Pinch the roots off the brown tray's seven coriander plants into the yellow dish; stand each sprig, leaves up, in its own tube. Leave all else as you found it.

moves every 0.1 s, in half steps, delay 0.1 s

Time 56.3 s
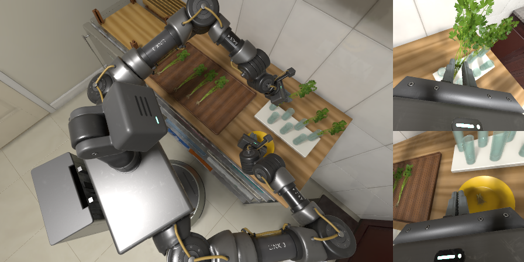C568 R572711331529566570587512452003e595649235 L607684364580560504505500400018e508610395

R518508487484492492500 L542502490497524473500
R512502492489494494500 L535500492498518478500e497562520
R506502496494496498500 L525500495497512484500e496556518
L517500496498508489500e499534508
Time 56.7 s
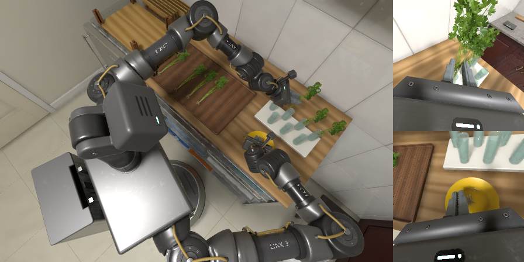C568 R576712329530571564590501456003e595644237 L616684362589545491490500401018e508621399

L509500499498506493500e499514504
L503500499
hold
hold
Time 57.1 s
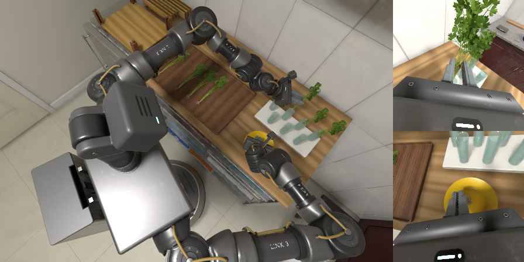C568 R576713329529572563591500458003e595644237 L619684361591539486484500401018e507626400

hold
R498512499 L500520500
R498526499 L498540499
R498538499 L499560497
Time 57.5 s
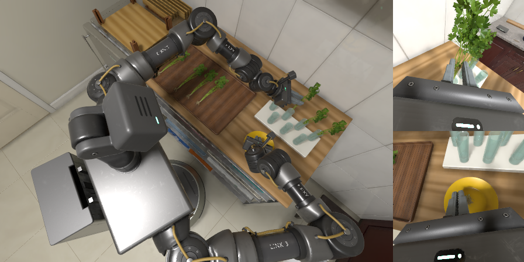C568 R576714329529572563591500458003e595644237 L619686361591539486484500401018e507627400

R500542500 L500562500
R498540499 L500560500
R499534497 L498552499
R499524497 L498540499
